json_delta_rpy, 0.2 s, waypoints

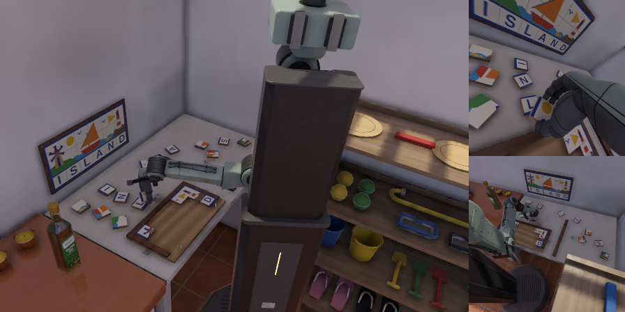R 210 482 79, 0 1 -100, 93 37 1, 51, tips 20 20 148, 31 91 150, 8 91 150, -13 51 68. Base. Camera -949 225 1145, 81 -6 -59, -1 -100 8

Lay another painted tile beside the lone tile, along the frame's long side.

{"arm": {"position": {"x": -25.5, "y": -16.2, "z": -1.1}, "rotation": {"roll": -0.4, "pitch": 0.3, "yaw": -16.0}, "grip": 0.32, "thumb": {"thumb_x": 0.9, "thumb_y": 12.4, "thumb_z": -1.8}, "index": {"index_x": -0.7, "index_y": -6.8, "index_z": -1.0}, "middle": {"middle_x": -0.1, "middle_y": -6.6, "middle_z": -1.4}, "ring": {"ring_x": 0.0, "ring_y": -0.7, "ring_z": 0.6}}}
